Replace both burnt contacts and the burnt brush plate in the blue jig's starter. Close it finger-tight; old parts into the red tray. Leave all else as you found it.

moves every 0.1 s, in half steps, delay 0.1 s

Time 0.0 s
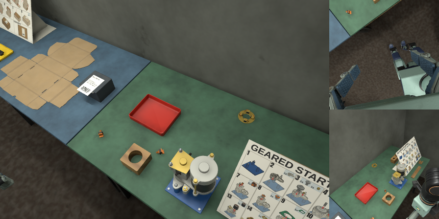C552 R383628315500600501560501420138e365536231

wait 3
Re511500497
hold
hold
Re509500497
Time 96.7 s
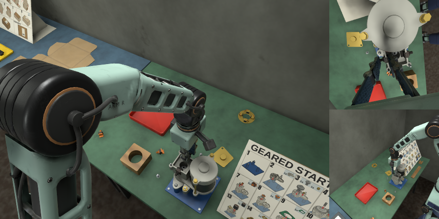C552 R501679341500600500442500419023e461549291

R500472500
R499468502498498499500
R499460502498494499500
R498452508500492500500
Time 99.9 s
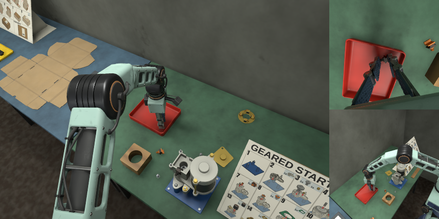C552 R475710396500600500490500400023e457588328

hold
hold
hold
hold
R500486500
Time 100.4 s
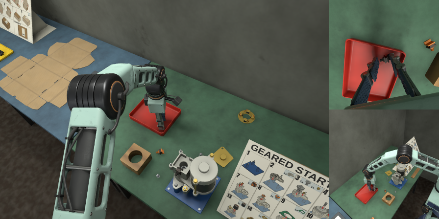C552 R475710396500600500490500400033e457588328

R500472500
R500456500500498500500
R498448499500496500504
R490446499500494500500
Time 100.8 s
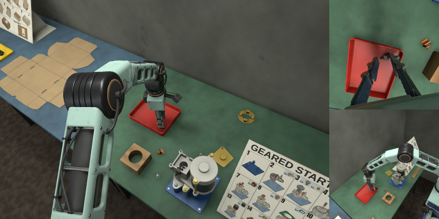C552 R475703396500600500491500400034e456583325

R476452497500492500500
R445472495498490499500
R414490493498490499500
R389500492500488500500
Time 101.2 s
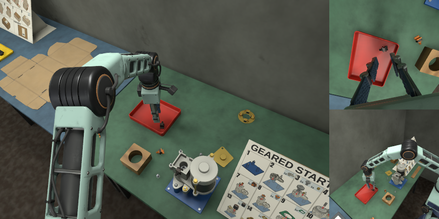C552 R466695395500600500498500400038e450577322

R381500491500486500500
R373500489500484500500
R371500490500484500500
R375498491500486500500
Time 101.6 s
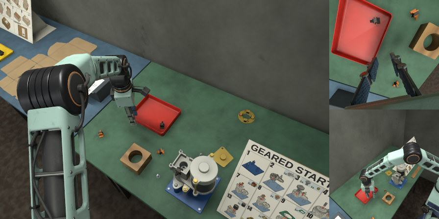C552 R440695393500600500508500400038e437575320

R377500490497486501500
R392502491497486501500
R412506493500488500500
R443524494502490501500
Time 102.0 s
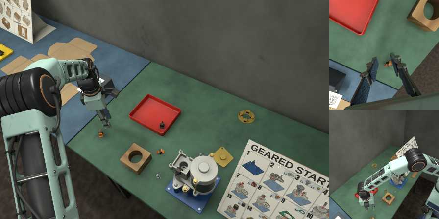C552 R415695391500600500519499402038e426577319

R470544497501492503500
R489546501499494502500
R497536501
R500520500
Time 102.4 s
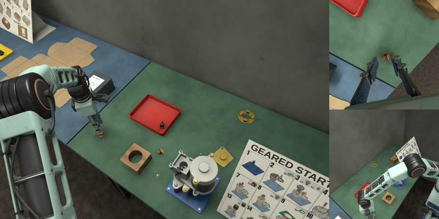C552 R409703391500600500524500403038e424582322

hold
hold
hold
R498512499
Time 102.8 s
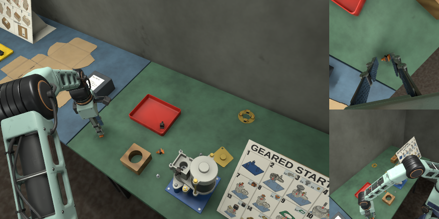C552 R409705390500600500524500403038e424582322

R497526497500498500500
R497532497
R498528499
R500516500
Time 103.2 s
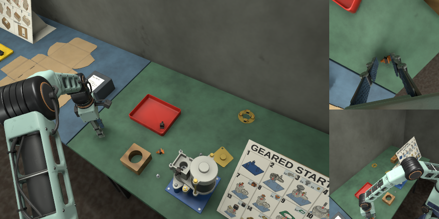C552 R408711390500600500525500403038e423586324

hold
R500500500
hold
R500500500500500500479
hold
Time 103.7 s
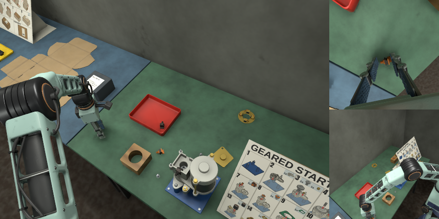C552 R408711390500600500525500403034e423586324

hold
hold
hold
hold
R502486501500500500490
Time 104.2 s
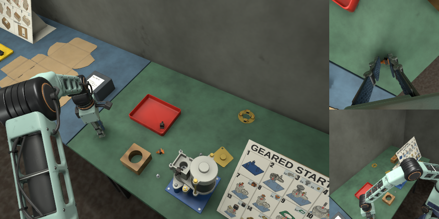C552 R408711390500600500525500403024e423586324

R505470497
R523456486500506500500
R546450475500514500500
R568434465500520500500
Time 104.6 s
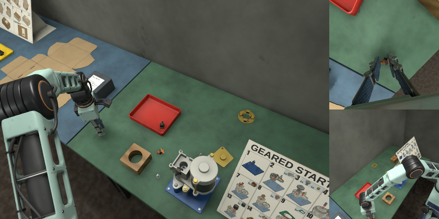C552 R412704388500600500522500402023e426578320

R580422459498524499500
R586416454498524499500
R589418453498524499500
R589418453498526499500
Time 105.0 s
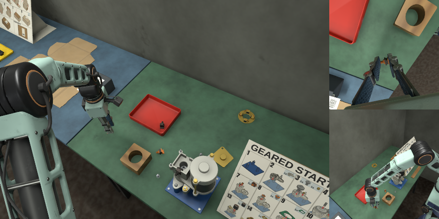C552 R427690380500600501507501400023e432565311

R589418453496526499500
R591422451496526499500
R596430449498526499500
R604446445498528499500
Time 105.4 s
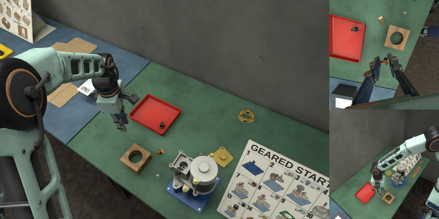C552 R449670369500600501485501401023e442550294

R609464442498528499500
R613480442498526499500
R614492440498524499500
R614498440498526499500
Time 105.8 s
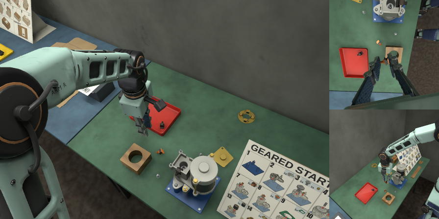C552 R473663356499600501465500406023e450545286

R611500443498526499500
R598502449499522497500
R584506455499518497500
R556524470499516497500
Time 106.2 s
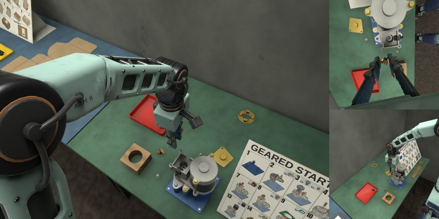C552 R496664344500600500449500414023e456545284

R528542484500514500500
R509546497500510500500
R502536501
R500520500501502498500
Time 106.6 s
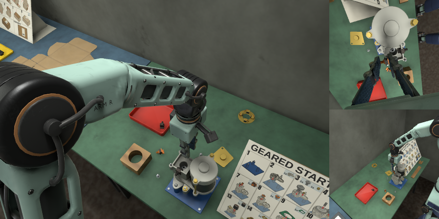C552 R502672341499600500442500419023e459547289

R498506499
R498500499500500500500
hold
hold
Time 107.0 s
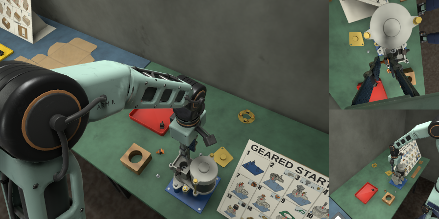C552 R501673341500600500441500419023e459548289

R500504500
R502506501501500503500
R503508499
R501510498
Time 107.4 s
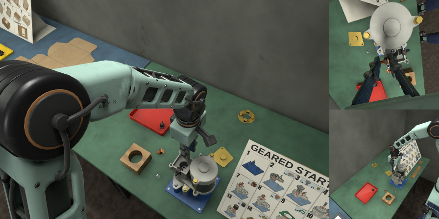C552 R502674341499600501441500419023e459548290

R498512499
R500500500
hold
hold
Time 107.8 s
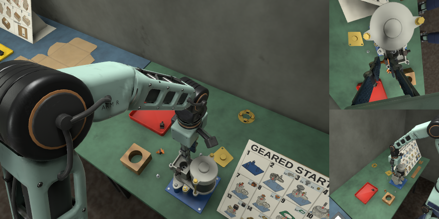C552 R502675341499600501441500419023e460548290

hold
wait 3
R500502500
R500506500
R500510500
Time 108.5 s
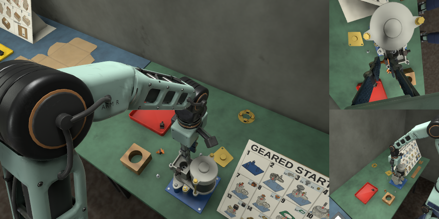C552 R502675341499600501441500419023e460548290

R500514500
R500500500
hold
hold
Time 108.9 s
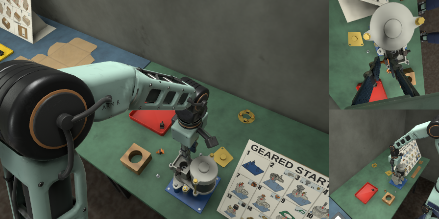C552 R502675341499600501441500419023e460548290

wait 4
R500502500
R500506500
R500508500
hold
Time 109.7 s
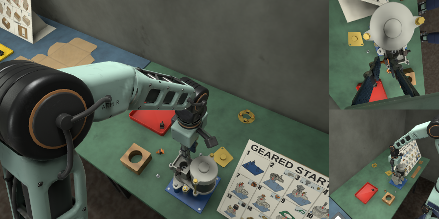C552 R502675341499600501441500419023e460548290

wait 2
R500506500
hold
R498506499
hold
R497506501
hold
R499506502
R501506503
hold
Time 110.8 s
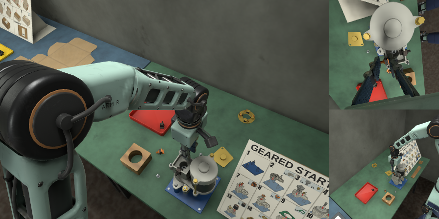C552 R502675341499600501441500419023e460548290

R502506501
R503506499
hold
R501506496
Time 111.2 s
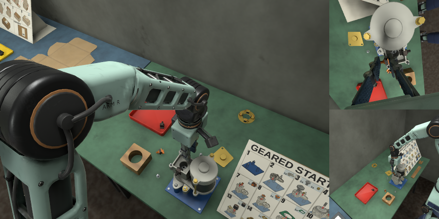C552 R502675341498600501442500419023e460548290

hold
R500506494
R497506495
R495508496
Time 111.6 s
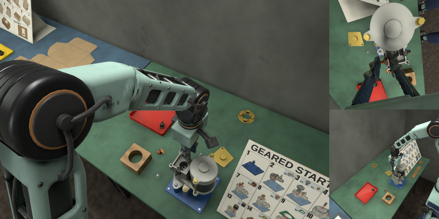C552 R502675340499600501441500419023e460548289

R494508500
R493506502
R492506504
R494508504
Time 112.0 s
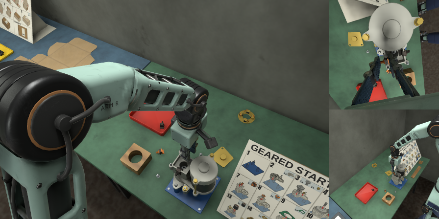C552 R501675341499600501441500419023e459548289

R498508506
R500506506
R502506507
hold
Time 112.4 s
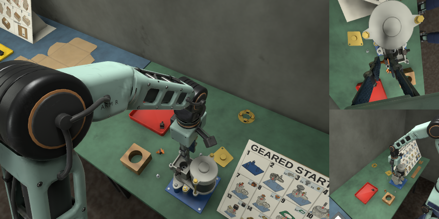C552 R501675341499600500441500419023e459548290

R506506502
hold
R508506501
R509506499
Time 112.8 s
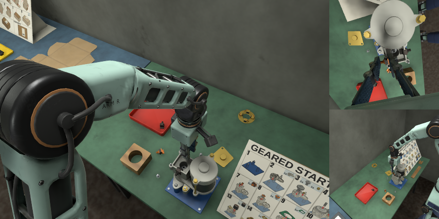C552 R502675342498600501442499419023e460549290

R508506496
R501506496
R499506496
R500506494
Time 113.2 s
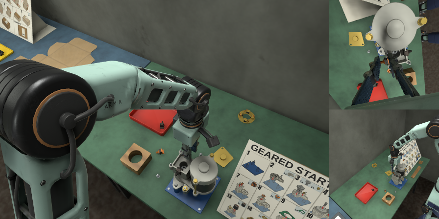C552 R503675341499600501441500419023e460548290

R499506491
R497506491
R495508488
R497508489
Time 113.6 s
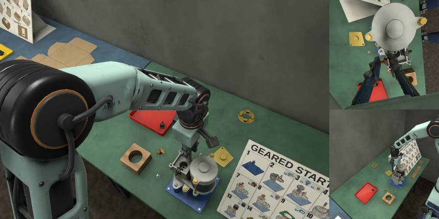C552 R503675340499600501441500419023e460548289

R496508492
R497506501
hold
hold
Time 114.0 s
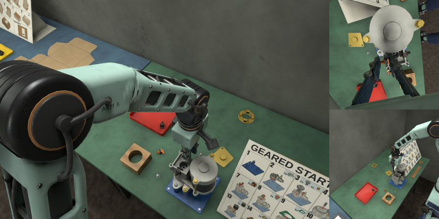C552 R502675340499600501442500419023e460548290

hold
R497508501
R499506502
hold
R497504501
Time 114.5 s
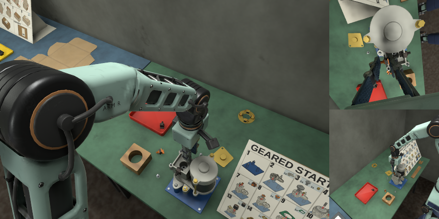C552 R503676340499600501441500419023e460548290

R497502501500498500500
R499504502
R500504500
R500504500
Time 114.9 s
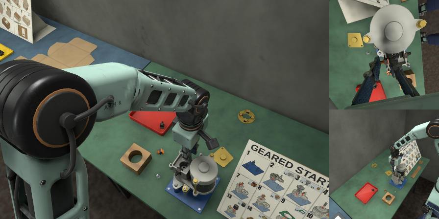C552 R503677340499600500442500418023e460549291

R500504500
R500506500
R500506500
R500506500
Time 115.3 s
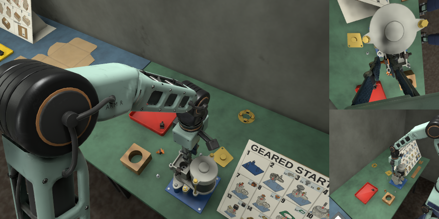C552 R503678340499600500442500418023e461549291

R500506500501500498500
R500506500
R500506500
R500508500
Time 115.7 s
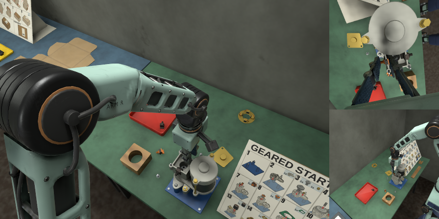C552 R503679340500600501442500418023e461549292

R500508500
R500508500
R500510500
R500508500
hold
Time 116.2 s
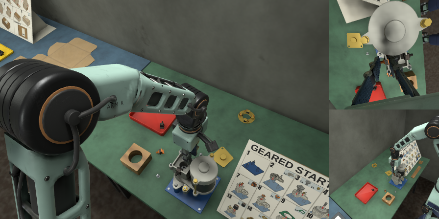C552 R503679340500600501442500418023e461550292

R500506500497500501500
hold
R500500500500500500500
hold
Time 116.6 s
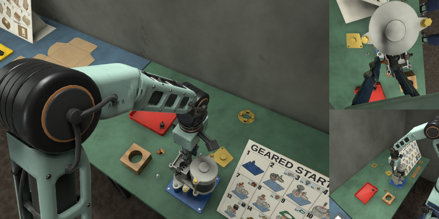C552 R503679340499600500442499418023e461550292

hold
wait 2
R502500501500500500510
R502500501500500500507
hold
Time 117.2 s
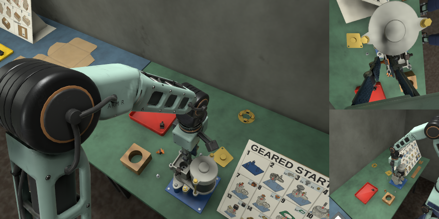C552 R503679340499600500442500418026e461550292

hold
hold
hold
R498488499
R496472499500500500503
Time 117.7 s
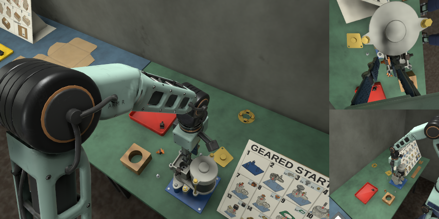C552 R503678340499600500442500418030e460549292

R487456488
R477450474
R462456454
R453468445
